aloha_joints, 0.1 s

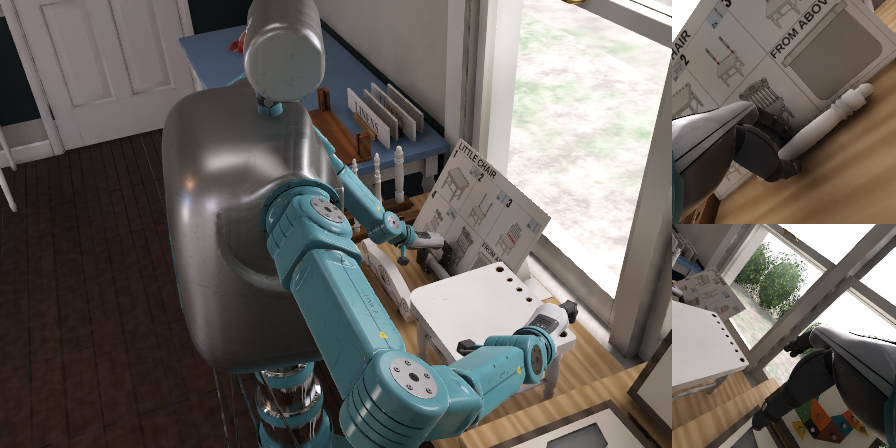R joints 58 91 -86 123 47 -2 25, 415 -300 363, 34 25 -91, 73 54 42, 96, tips 15 -12 123, 21 106 124, 4 106 125. L joints 32 36 -81 58 -35 -30 121, 468 329 21, 21 3 -98, -97 -14 -21, 29, tips 15 -24 124, 24 -69 125, 7 -68 125. Torso joints 380. Base. Camera -70 -994 1216, 16 79 -59, 97 -25 -7
[0.556, 0.632, -1.419, 1.005, -0.612, -0.529, 2.115, 0.31, 0.015, -0.024, 0.124, 0.024, -0.069, 0.125, 0.007, -0.068, 0.125, 1.018, 1.581, -1.496, 2.151, 0.812, -0.032, 0.442, 1.00, 0.015, -0.012, 0.123, 0.021, 0.106, 0.124, 0.004, 0.106, 0.125, 0.380, 0.000, 0.000, 0.000]

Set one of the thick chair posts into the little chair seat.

[0.557, 0.630, -1.420, 0.999, -0.610, -0.525, 2.114, 0.32, 0.015, -0.024, 0.124, 0.024, -0.069, 0.125, 0.007, -0.069, 0.125, 1.018, 1.580, -1.496, 2.151, 0.813, -0.033, 0.442, 1.00, 0.015, -0.012, 0.123, 0.021, 0.106, 0.124, 0.004, 0.106, 0.125, 0.380, 0.000, 0.000, 0.000]
